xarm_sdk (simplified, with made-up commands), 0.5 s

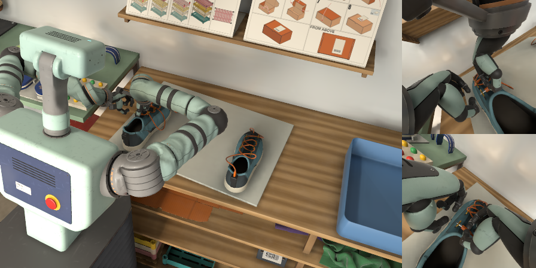R 506 32 105, -22 18 -96, 98 7 -21, 0, tips 15 30 91, 16 45 92, 5 37 53. L 503 77 117, 23 -34 -91, -97 -4 -23, 5, tips 15 -26 90, 15 -52 92, 5 -37 62. Base. Camera -445 -619 1123, 66 28 -70, 43 -90 5
right.set_servo_cartesian([506.3, 32.0, 105.4, -167.6, -11.1, 91.5])
right.set_gripper_position(0)
right.move_thumb(15.3, 30.3, 90.6)
right.move_index(15.7, 44.6, 91.8)
right.move_middle(5.3, 37.5, 52.6)
left.set_servo_cartesian([503.5, 76.9, 116.7, -166.0, -19.6, -92.7])
left.set_gripper_position(57)
left.move_thumb(14.7, -26.5, 90.4)
left.move_index(15.0, -52.4, 91.6)
left.move_middle(4.9, -36.5, 62.1)
base.move(0.0, 0.0, 0.0)

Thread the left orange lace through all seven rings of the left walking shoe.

right.set_servo_cartesian([506.5, 36.5, 107.0, -167.9, -4.1, 89.4])
right.set_gripper_position(1)
right.move_thumb(16.0, 40.3, 84.7)
right.move_index(17.8, 34.9, 85.3)
right.move_middle(5.2, 37.5, 52.8)
left.set_servo_cartesian([505.9, 82.5, 117.2, -165.8, -21.0, -94.5])
left.set_gripper_position(51)
left.move_thumb(14.8, -26.9, 89.6)
left.move_index(15.0, -52.5, 91.6)
left.move_middle(4.9, -36.6, 62.2)
base.move(0.0, -0.1, 0.0)
